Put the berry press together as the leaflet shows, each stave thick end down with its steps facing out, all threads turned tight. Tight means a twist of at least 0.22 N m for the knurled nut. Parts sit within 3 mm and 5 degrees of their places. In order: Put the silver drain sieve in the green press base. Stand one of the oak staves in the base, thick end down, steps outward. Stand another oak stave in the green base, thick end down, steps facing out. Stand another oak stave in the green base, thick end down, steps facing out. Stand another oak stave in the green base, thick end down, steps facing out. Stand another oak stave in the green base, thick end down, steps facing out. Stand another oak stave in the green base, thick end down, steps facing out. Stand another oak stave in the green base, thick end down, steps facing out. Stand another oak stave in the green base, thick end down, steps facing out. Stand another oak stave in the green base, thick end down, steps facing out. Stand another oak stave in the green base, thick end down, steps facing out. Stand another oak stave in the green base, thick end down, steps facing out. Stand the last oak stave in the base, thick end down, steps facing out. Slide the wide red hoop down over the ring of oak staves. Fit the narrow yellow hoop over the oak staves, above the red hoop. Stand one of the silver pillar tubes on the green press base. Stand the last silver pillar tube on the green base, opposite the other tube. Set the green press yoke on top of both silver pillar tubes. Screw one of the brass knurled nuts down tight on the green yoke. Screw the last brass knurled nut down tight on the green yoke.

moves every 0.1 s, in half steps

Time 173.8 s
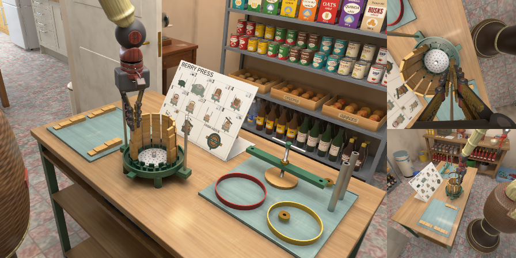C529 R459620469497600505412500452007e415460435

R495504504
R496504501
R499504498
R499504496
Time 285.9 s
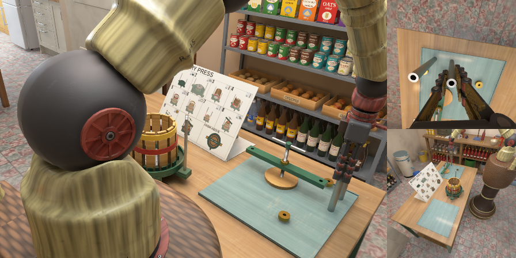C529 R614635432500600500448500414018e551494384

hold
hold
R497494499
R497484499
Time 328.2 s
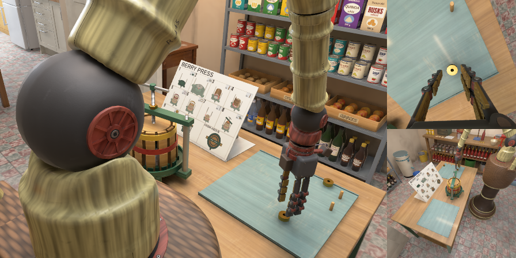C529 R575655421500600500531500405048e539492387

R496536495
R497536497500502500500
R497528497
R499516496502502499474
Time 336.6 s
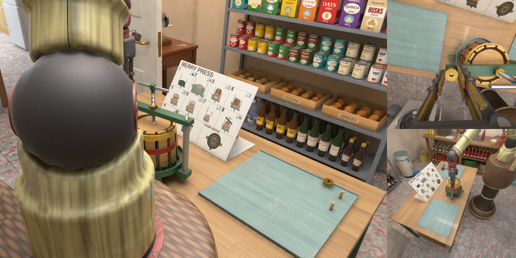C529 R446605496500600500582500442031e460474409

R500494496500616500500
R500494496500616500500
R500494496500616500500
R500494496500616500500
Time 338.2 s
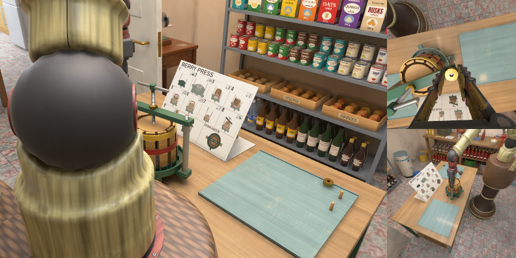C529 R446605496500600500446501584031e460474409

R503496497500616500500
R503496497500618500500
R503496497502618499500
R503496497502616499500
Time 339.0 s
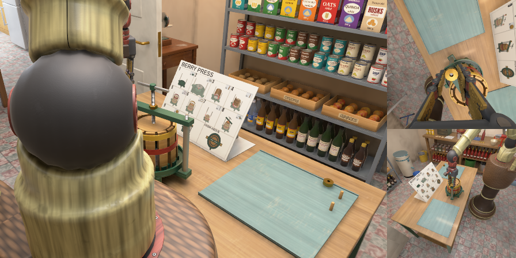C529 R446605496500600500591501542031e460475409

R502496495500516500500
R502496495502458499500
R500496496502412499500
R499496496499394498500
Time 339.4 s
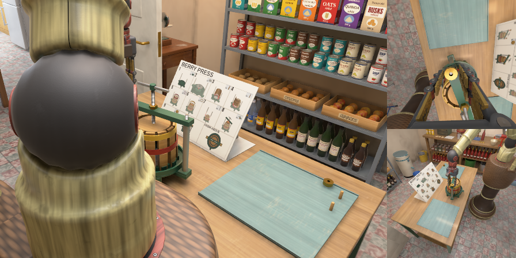C529 R446605496500600500567500574041e460474409

R499496496499390498500
R499498496500390500500
R500496496500392500500
R502496495500392500500
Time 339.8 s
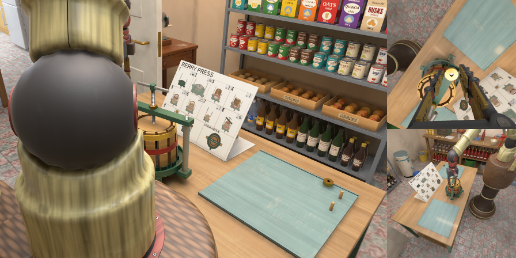C529 R446605496500600500490500600041e460474409

R501496497500392500500
R501496497500392500500
R501496497500392500500
R500496496500392500500
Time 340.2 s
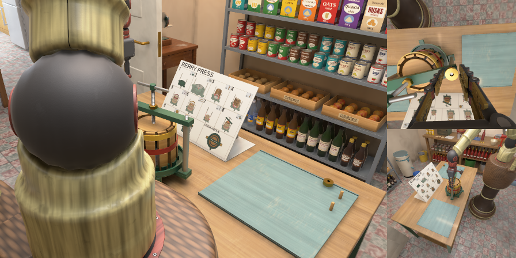C529 R446605496500600500420500560041e460475409

R500496496500392500500
R500496496500390500500
R501496497502390499500
R501496497502392499500
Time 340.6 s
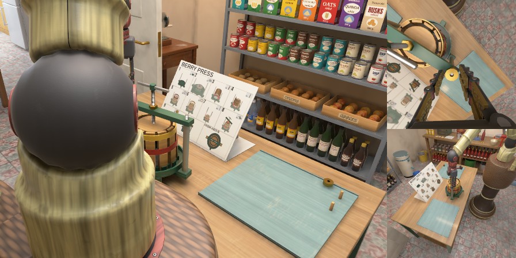C529 R446605496500600500402500481041e460474409

R501494497500392500500
R500496496500392500500
R501496497500392500500
R501496497502392499500
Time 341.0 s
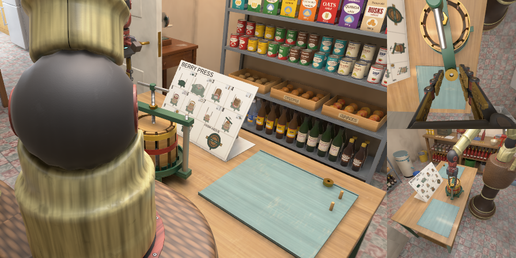C529 R446605496500600500447500415041e460475409

R501496497502392499500
R500496496500392500500
R499496496500392500500
R499496498502392499500
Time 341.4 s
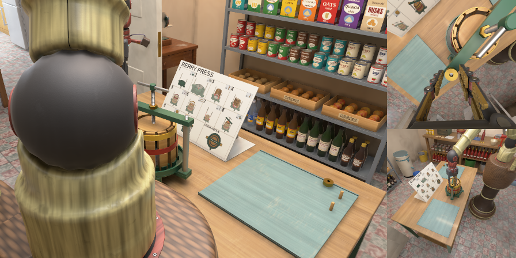C529 R446605496500600500526500403041e460475409

R501496497502390499500
R500496496500390500500
R500496496500392500481
R501496497502392499500
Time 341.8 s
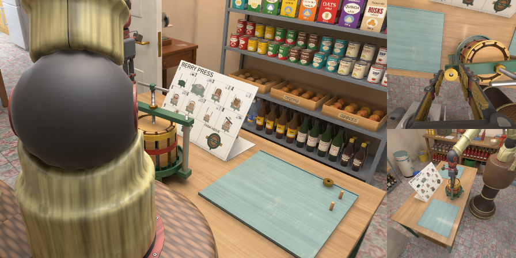C529 R446605496500600500589500454041e460475409

R501496497502400499500
R500496496500438500500
R499496496500478500500
hold
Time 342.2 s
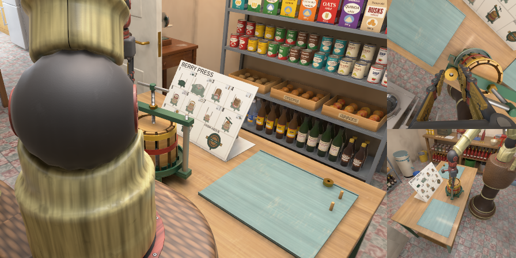C529 R446605496500600500600500491032e460475409

hold
hold
hold
R503496497500546500500
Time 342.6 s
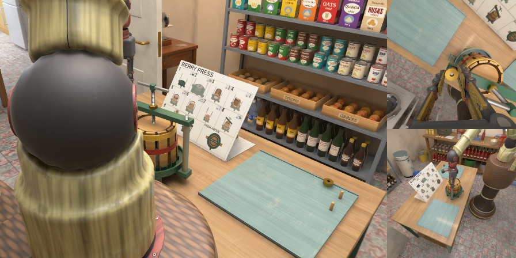C529 R446605496500600500599500487031e460475409

R503496497500592500500
R503496497500608500500
R505496496500610500500
R503496497500610500500
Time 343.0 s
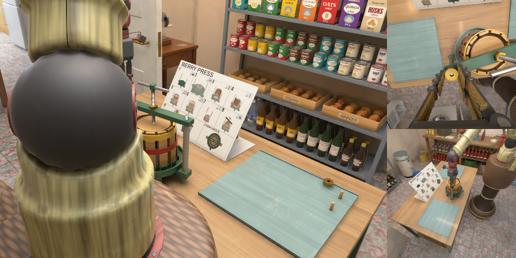C529 R446605496500600500559500419031e460475409

R503496497500610500500
R502496495500612500500
R502496495500612500500
R502496495500610500500
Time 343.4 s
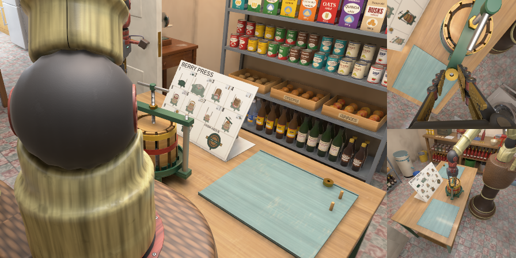C529 R446605496500600500480500402031e460475409

R502496495500610500500
R502496495500610500500
R502496495500610500500
R502496495500610500500
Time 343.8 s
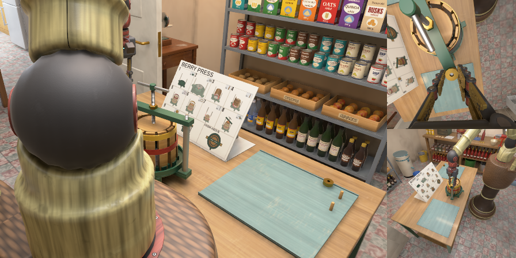C529 R446605496500600500414500448031e460475409

R502496495500610500500
R502496495500610500500
R500496496500610500500
R500496496501612502500
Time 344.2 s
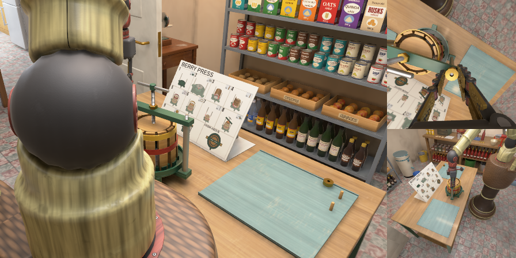C529 R446605496500600500404500528031e460475409

R501496497501610502500
R501496497500608500500
R501496497500610500500
R501496497500610500500
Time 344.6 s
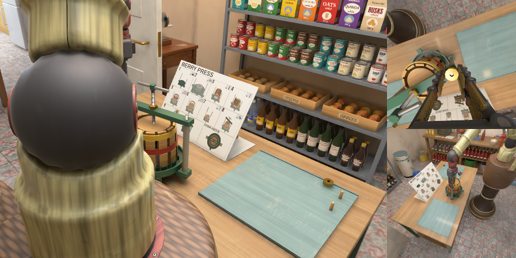C529 R446605496500600500457500590031e460475409

R501496497500608500500
R501496497500608500500
R501496497500608500500
R503496497500608500500
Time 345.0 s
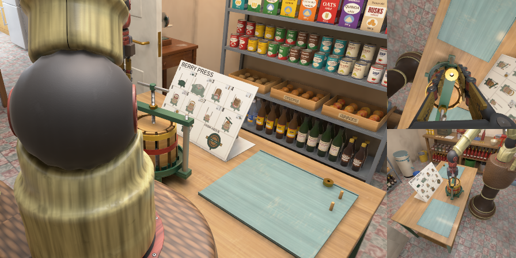C529 R446605496500600500537500593031e460475409

R504496499500610500510
R504496499500610500500
R503496497500602500500
R503496497500562500500
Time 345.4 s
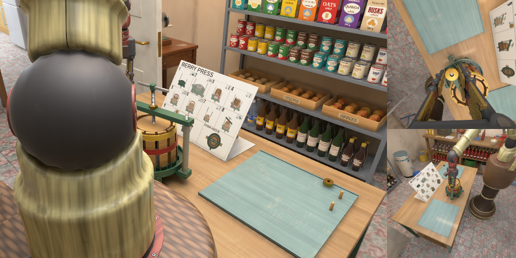C529 R446605496500600500591500541032e460475409

R503496497500514500500
R503494497500458500500
R499494496500412500500
R499496496502394499500
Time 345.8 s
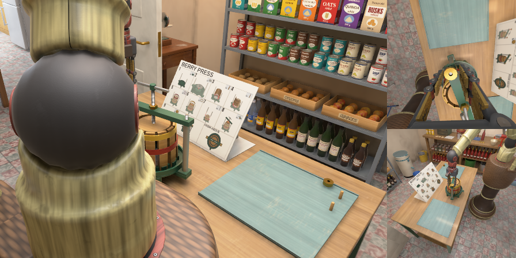C529 R446605496500600500567500574041e460475409

R499498496502392499500
R500496496500390500500
R500496496500390500500
R501496497500392500500
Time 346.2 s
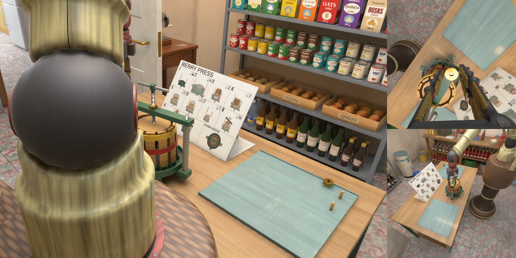C529 R446605496500600500491500600041e460475409

R500496496500392500500
R500496496500392500500
R500496496500392500500
R501496497500392500500
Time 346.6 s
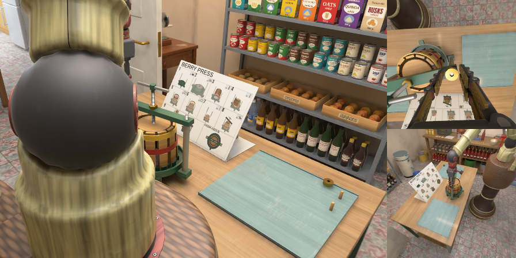C529 R446605496500600500421500561041e460475409

R501496497502392499500
R501496497502392499500
R500496496500390500500
R500496496499390498500
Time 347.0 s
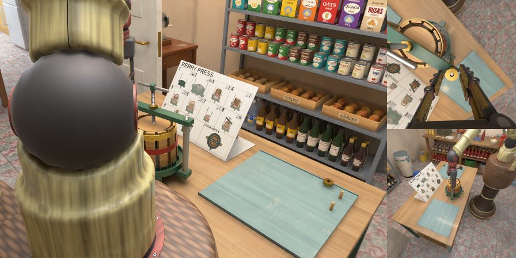C529 R446605496500600500402500482041e460475409

R501496497502392499500
R501496497500392500500
R501496497500392500500
R501496497500392500500
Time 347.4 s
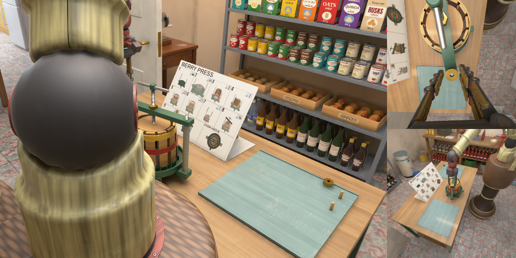C529 R446605496500600500446500416041e460475409

R500496496502392499500
R500496496502392499500
R500496496500392500500
R501496497500392500500
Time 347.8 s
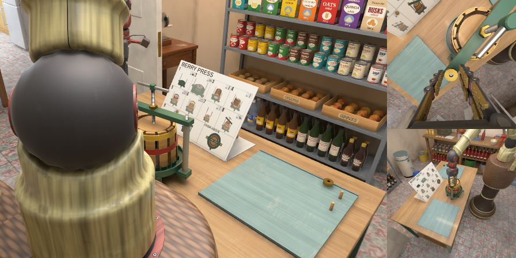C529 R446605496500600500526500403041e460475409

R499496498500392500500
R499496496502390499500
R500496496502390499481
R500496496500392500500
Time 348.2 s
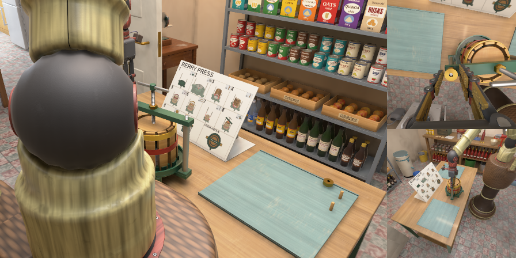C529 R446605496500600500589500454041e460475409

R501494497500400500500
R501496497500438500500
R501496497500478500500
R502496495
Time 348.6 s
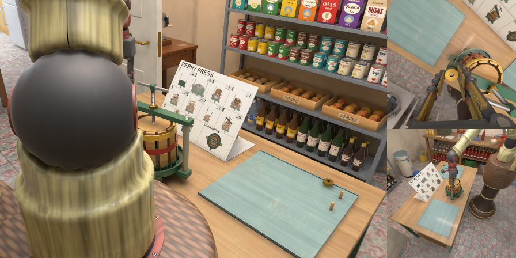C529 R446605496500600500600500491032e460475409

hold
hold
hold
R502496495500548500500
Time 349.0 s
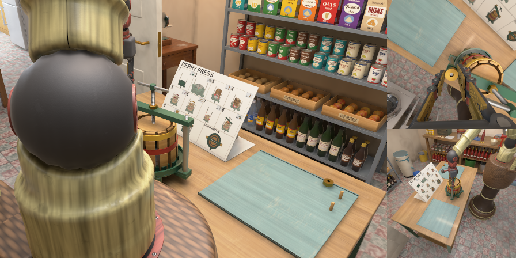C529 R446605496500600500599500486032e460475409

R502496495500592500500
R503496497500608500500
R503496497499610498500
R503496497499612498500
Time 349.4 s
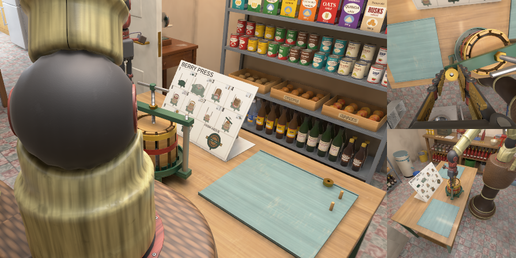C529 R446605496500600500559500419031e460475409

R502496495500612500500
R502496495500610500500
R502496495498610501500
R502496495498612501500
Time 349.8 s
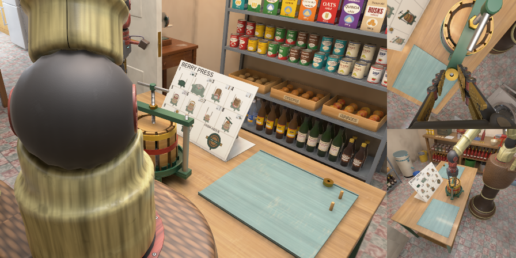C529 R446605496500600500480500402031e460475409

R502496495500612500500
R502496495500610500500
R502496495499610503500
R502496495501610502500
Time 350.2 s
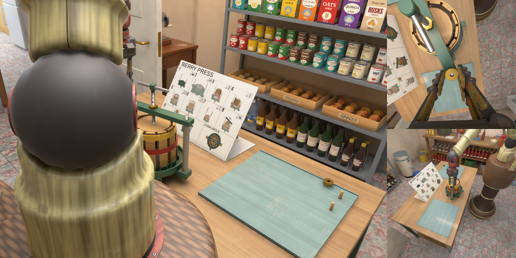C529 R446605496500600500414500449031e460475409

R500496496500612500500
R500496496500612500500
R500496496501610502500
R501496497501608502500
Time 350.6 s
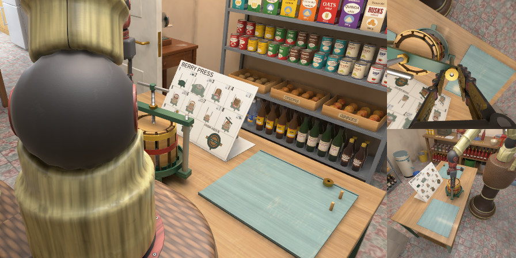C529 R446605496500600500404500529031e460475409

R501496497500608500500
R501496497501610502500
R501496497501610502500
R501496497500608500500
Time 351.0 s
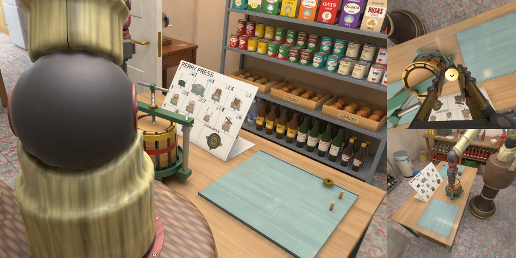C529 R446606496500600500457500590031e460475409

R501496497500608500500
R501496497500610500500
R501496497500610500500
R503496497500608500500
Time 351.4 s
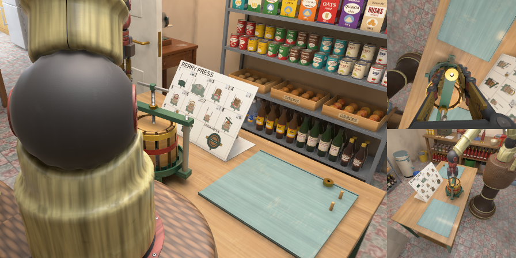C529 R446606496500600500538500593031e460475409

R504496499500608500510
R504496499500608500500
R503496497500602500500
R503496497500564500500
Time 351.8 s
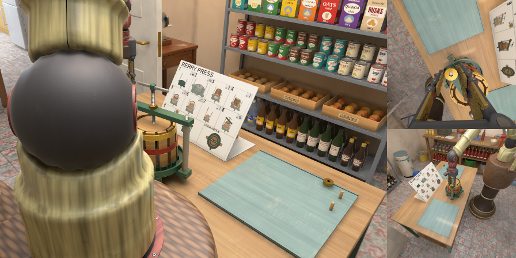C529 R446606496500600500591500541041e460475409

R500496496500514500500
R499496496500456500500
R499496496502412499500
R499496496502394499500
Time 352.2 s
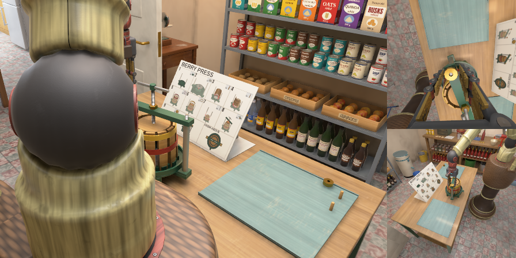C529 R446606496500600500568500574041e460475409

R500496496500392500500
R501494497500392500500
R501496497500390500500
R500496496500390500500
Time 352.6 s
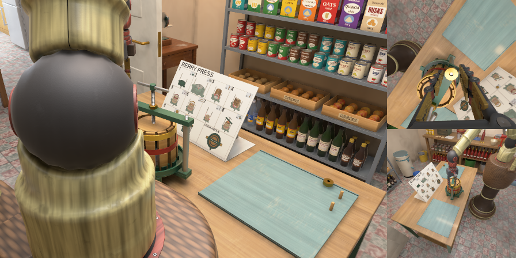C529 R446606496500600500491500600041e460475409

R500496496500392500500
R500496496502392499500
R501496497502392499500
R501496497500392500500
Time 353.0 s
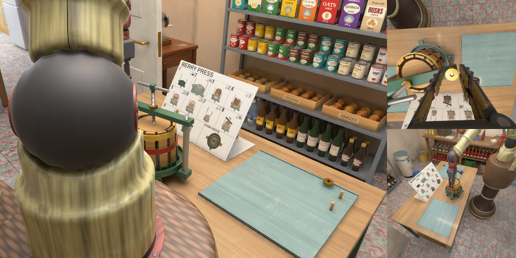C529 R446606496500600500421500561041e460475409

R501496497499392498500
R500496496499392498500
R500496496500392500500
R501496497500392500500
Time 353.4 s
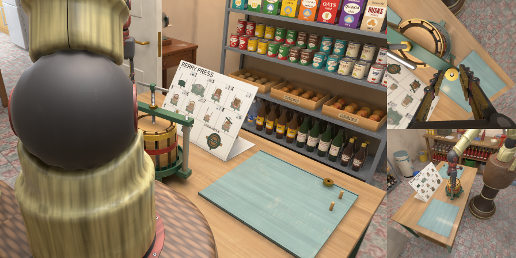C529 R446606496500600500401500483041e460475409

R501496497500390500500
R500496496500390500500
R500496496500392500500
R500496496502392499500
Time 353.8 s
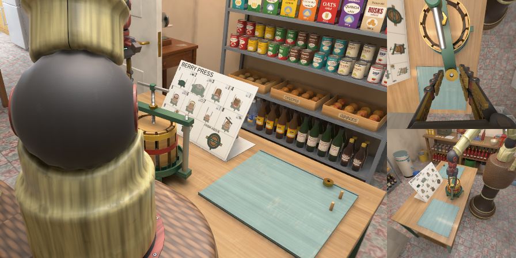C529 R446606496500600500446500416041e460475409

R501496497502392499500
R501496497500392500500
R499496498500392500500
R501496497500392500500
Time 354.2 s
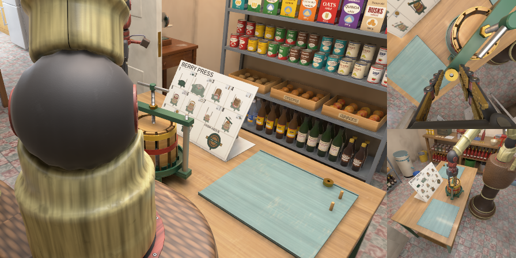C529 R446606496500600500525500403041e460475409

R500496496500392500500
R500496496500392500500
R500496496502392499481
R500496496502390499500
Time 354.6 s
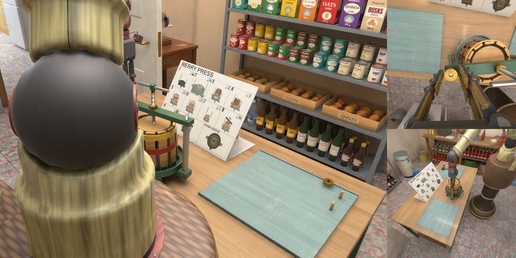C529 R446606496500600500588500453041e460475409

R499496498500398500500
R499494498500438500500
hold
R500496496500496500500
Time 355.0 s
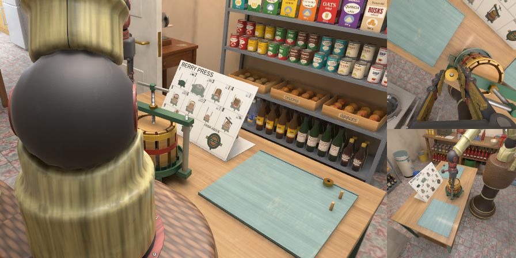C529 R446606496500600500599500490032e460475409

hold
hold
R504496494500502500500
hold
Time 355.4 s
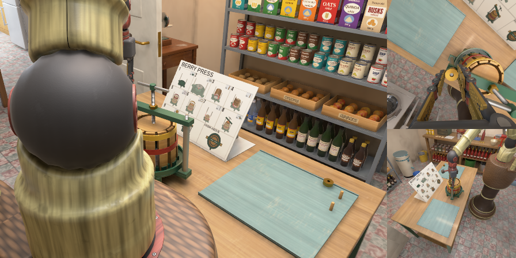C529 R446606496500600500600500490031e460475409

hold
R504496494500546500500
R504496494500592500500
R504496494500608500500
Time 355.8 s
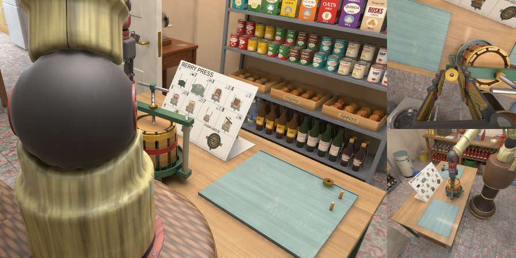C529 R446606496500600500586501449031e460475409

R502496495500610500500
R502496495498612501500
R502496495498612501500
R502496495498610501500
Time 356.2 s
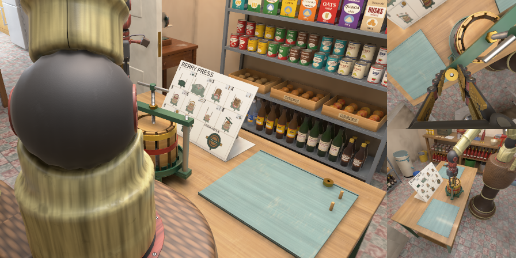C529 R446606496500600500520501402031e460475409

R502496495500610500500
R502496495498610501500
R502496495498610501500
R502496495500612500500
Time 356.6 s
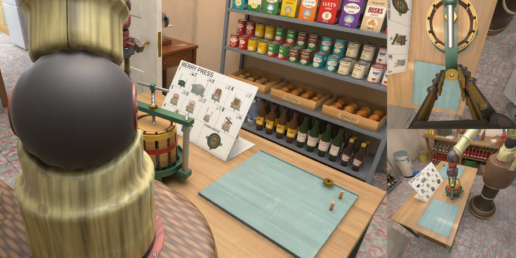C529 R446606496500600500442500418031e460475409

R500496496500612500500
R500496496498610501500
R500496496500610500500
R501496497501610502500
